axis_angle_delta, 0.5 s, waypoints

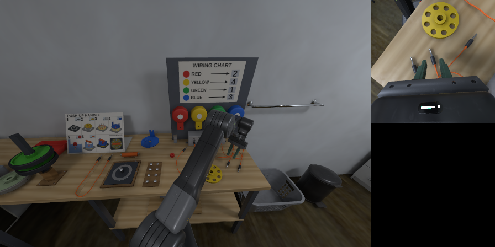R 367 -516 874, -20 46 -86, 91 40 0, 32. Base. Camera -84 -34 1484, 80 -29 -53, -34 -94 0

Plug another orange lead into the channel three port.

position: -0.4 0.8 -5.5; rotation: -0.26 -0.08 -0.96 0.1
base: 0.0 0.0 0.0
